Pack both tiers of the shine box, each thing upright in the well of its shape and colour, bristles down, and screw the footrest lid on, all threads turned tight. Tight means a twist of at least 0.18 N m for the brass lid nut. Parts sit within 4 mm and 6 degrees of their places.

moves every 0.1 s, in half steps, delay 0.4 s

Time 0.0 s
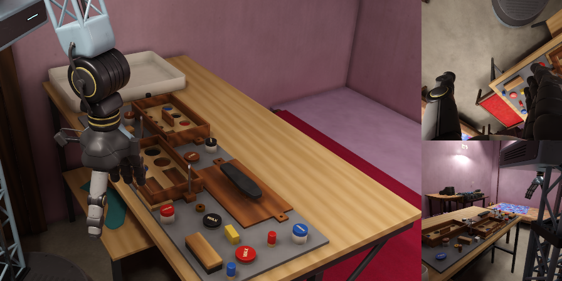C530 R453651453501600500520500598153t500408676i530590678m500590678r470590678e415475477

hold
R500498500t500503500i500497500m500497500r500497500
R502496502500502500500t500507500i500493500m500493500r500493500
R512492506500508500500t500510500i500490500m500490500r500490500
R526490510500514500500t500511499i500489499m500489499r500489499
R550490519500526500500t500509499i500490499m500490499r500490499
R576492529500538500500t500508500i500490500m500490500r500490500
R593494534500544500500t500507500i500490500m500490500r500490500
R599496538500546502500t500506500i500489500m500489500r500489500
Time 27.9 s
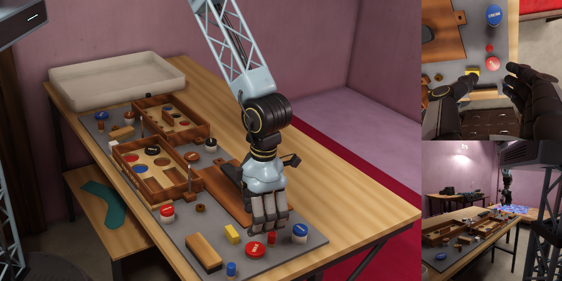C530 R532688484499600501537501407056t500459676i530538678m500538678r470538678e472539545

hold
R500500502
hold
hold
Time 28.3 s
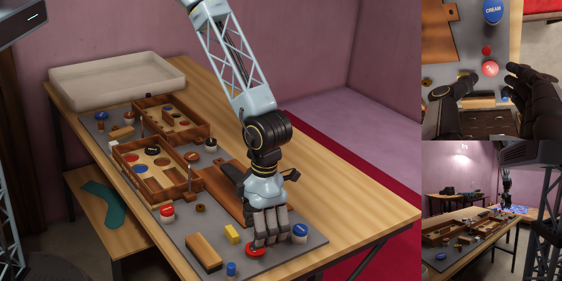C530 R533696484500600500539500408056t500459676i530538678m500538678r470538678e473548543

hold
R498520502t500498499i500503500m500503500r500503500
R496542506
R496552504t500498500
R500548502
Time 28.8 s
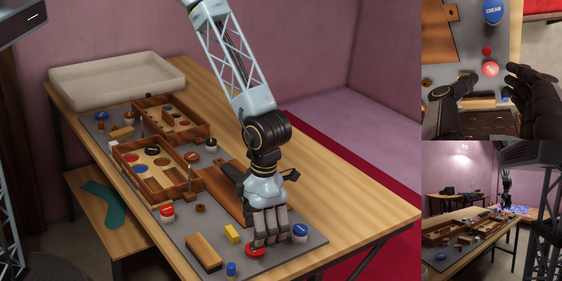C530 R533696484500600500539500408056t500459676i530538678m500538678r470538678e473548543

R498540500
R500528500
R500514500
hold
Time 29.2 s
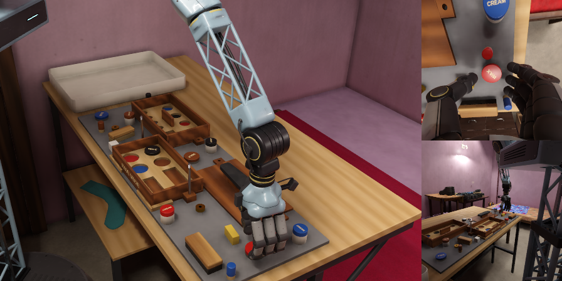C530 R532705485500600500539500408060t500457676i530540678m500541678r470540678e473554542

hold
Rt500502500i500499500m500499500r500499500
Rt500505500i500495500m500495500r500495500
Rt500505500
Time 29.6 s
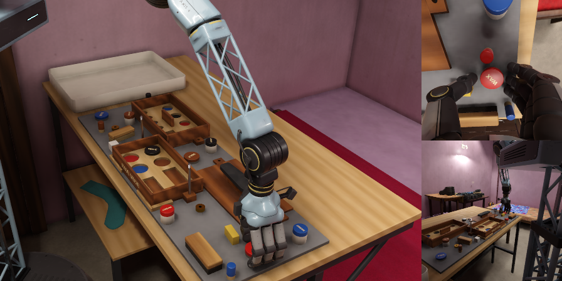C530 R532710485500600500539500408061t500457676i530540678m500541678r470540678e473559541

Rt500505500m500495500
Rt500505500i500496500m500495500r500495500
Rt500505500i500496500m500495500
Rt500506499i500497500m500497500r500498500
Rt500513497i500494499m500494499r500495499
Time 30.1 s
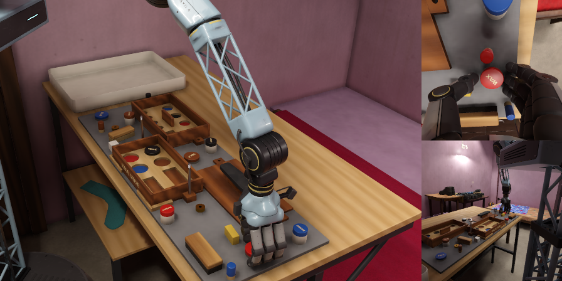C530 R532710485500600500539500408054t500460676i530536678m500537678r470536678e473559541

R500496500500498500500t500519494i500492498m500490497r500492498
R500474500t500515496i500494499m500491498r500494499
R500448500500496500500t500512497i500495499m500488498r500495499e500460514
R496418504502490502500t500505499i500499500m500488498r500499500
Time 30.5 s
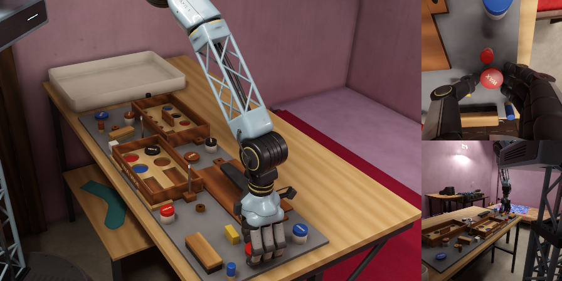C530 R532710485500600500539500408047t500464676i530533678m500534678r470533678e473559541

R490402510502486504500t500502500i500502501m500489498r500501501
R482398520502484504500t500501500i500503501m500490498r500503501
R470404530502484504500t500500501i500504501m500491499r500503501e487410534
R457416547504484504500m500492499r500503501e481410542
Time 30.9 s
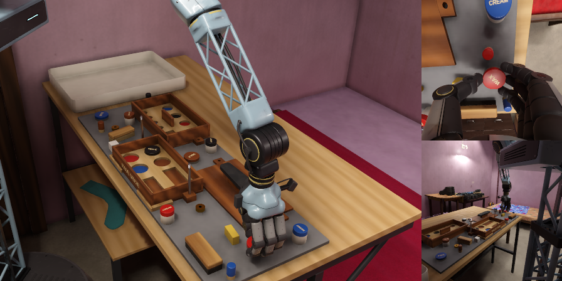C530 R532702485500600500542500409045t500470675i530526676m500539679r470526676e473554542

R445434559504484504500t500501500i500503501m500493499r500503501
R437456569504484504500t500501499m500495499
R431476577504484506500
R427490581502484506500t500501499
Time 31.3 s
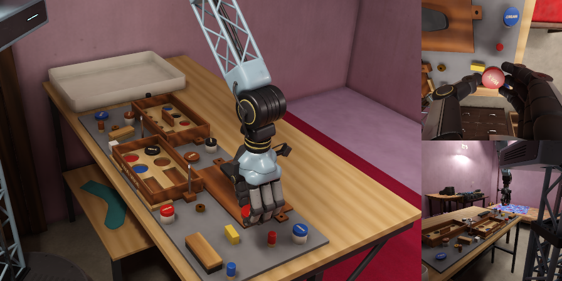C530 R529683489499600502551502414046t500468676i530528677m500537679r470528677e471534547

R427498581502484504500i500501500r500501500e479456542
R427500581504484504500t500503500m500494499e479460536
R427500579504484504500i500499500r500499500e479462530
R427500579504484504500t500505499m500493499e478462526
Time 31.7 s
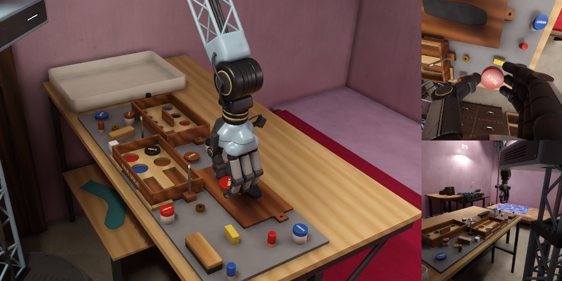C530 R515673503497600504561505421047t500465676i530531678m500536679r470530678e465516556

R427500579504484504500e478464526
R427500579504484502500m500495499e478468522
R429500579506484502500t500503499e478468522
R429498579506484504500t500502500i500501500r500501500e480472518
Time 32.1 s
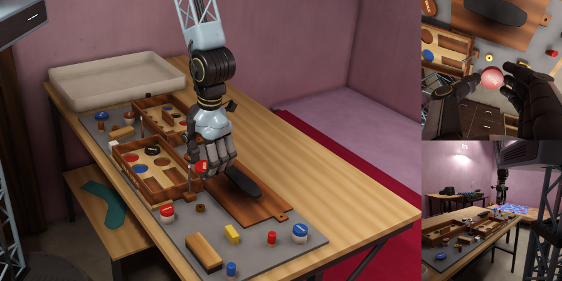C530 R497673523495600505571508430047t500465676i530531678m500535678r470531678e460506564

R429500579504484504500m500496499e482474514
R427500579504484502500e482476514
R427498579504484502500e482476510
R427500579504484502500e486480506
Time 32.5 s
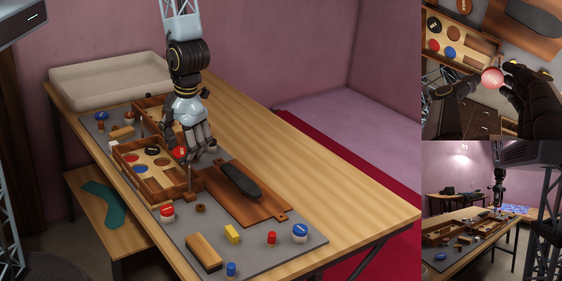C530 R481673541493599508579510440047t500465676i530530678m500535679r470530678e455498568

R429500577506484502500e488484506
R429506577506484502500t500502499e496492496
R431512575506486502500
R445520559504488502500
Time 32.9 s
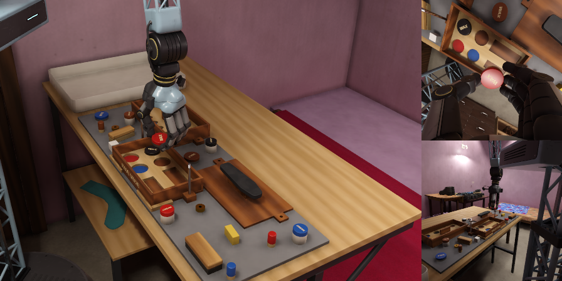C530 R466673559491599509586513450047t500465676i530531678m500535678r470531678e451492571

R459528543504490502500t500503499m500495499
R467532539504490502500t500505499i500499500m500494499r500499500
R471534533504492502500t500506499
R474542526504492500500
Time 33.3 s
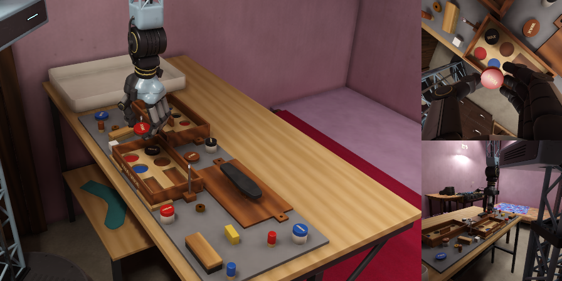C530 R450674575489599511591515461047t500465676i530531678m500535678r470531678e450490570

R480550520504492500500t500505499e546576407
R486554516506492500500t500503500m500495499e537576445
R488560516506490500500i500501500r500501500e531578463
R492564510504490500500t500502500e529580465
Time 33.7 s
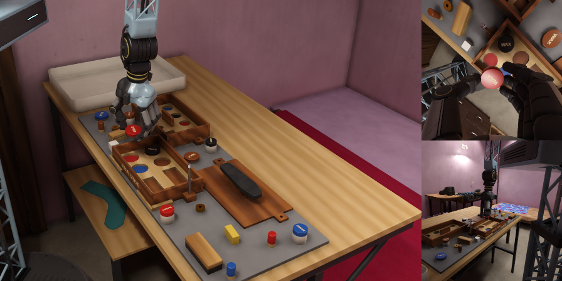C530 R443682583487598511593516468046t500465676i530530678m500535678r470530678e457498560

R498552500502494500500m500496499e521566470
R500536498t500502499
R498518502
Ri500501500r500501500
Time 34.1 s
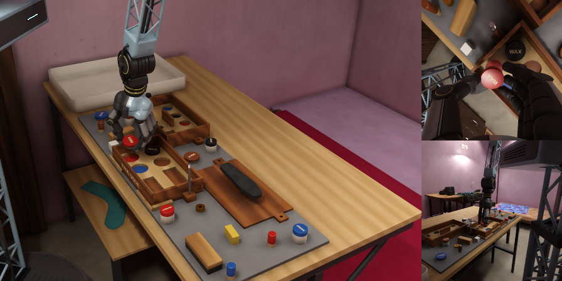C530 R440695587486598513595517475047t500465676i530530678m500535679r470530678e465514548

hold
Rt500504499i500499500m500494499r500499500
Rt500505499
Rt500506499m500493499
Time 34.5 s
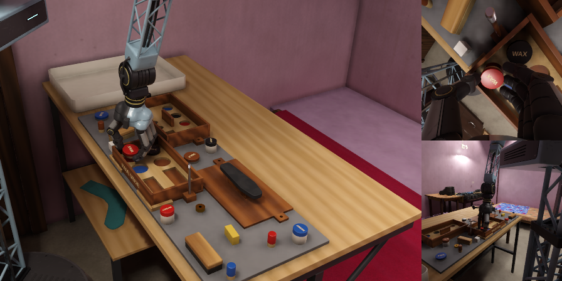C530 R440702587485598514596518477047t500465676i530531678m500535678r470531678e469525544

hold
Rt500505499m500494499
Rt500503500m500495499
Rt500502500
Ri500492500r500501500
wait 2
